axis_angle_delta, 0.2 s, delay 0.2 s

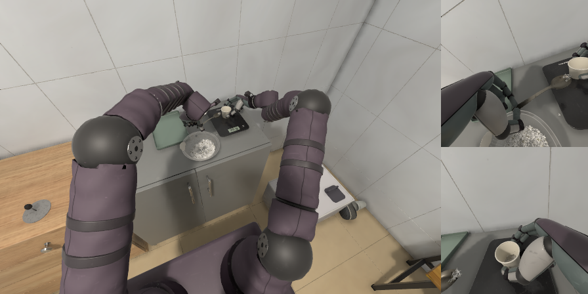R 744 -369 46, 18 72 -67, 97 -24 0, 40, tips 15 12 140, 24 68 140, 6 66 141, -9 32 67, -22 32 60. L 649 -180 86, 5 -18 -98, -96 -28 0, 0, tips 17 -31 122, 17 -49 123, 7 -36 69, -9 -35 60, -22 -34 54. Camera 44 -33 692, 58 -25 -77, -39 -92 0

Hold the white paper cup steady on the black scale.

right position: 0.0 0.0 0.0; rotation: 0.80 0.25 0.55 0.1; gripper: 3.8; thumb: 0.0 0.2 0.0; index: 0.0 0.0 0.0; middle: 0.0 -0.1 0.0; ring: 0.0 0.0 0.0; little: 0.0 0.0 0.0
left position: 5.3 -6.6 -0.6; rotation: -0.47 -0.16 0.87 3.5; gripper: 0.0; thumb: 0.0 -0.2 -0.2; index: 0.1 0.3 -0.2; middle: 0.0 0.0 0.0; ring: 0.0 0.0 0.0; little: 0.0 0.0 0.0
